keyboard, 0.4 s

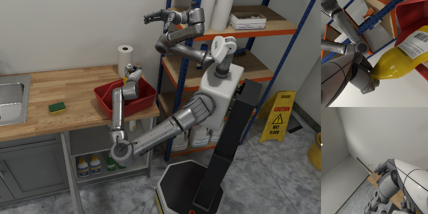R 26 509 1152, -61 17 -77, -79 -6 61, 104, tips 9 -10 133, 25 112 135, 7 113 135, -11 113 131. L -116 825 1211, -61 -1 79, -79 7 -61, 0, tips 17 -40 131, 19 -58 133, 7 -49 67, -11 -47 60. Camera 1541, 6 68 73, 100 -9 0

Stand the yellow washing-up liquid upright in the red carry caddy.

L> d1 f54 s14 i2 j1
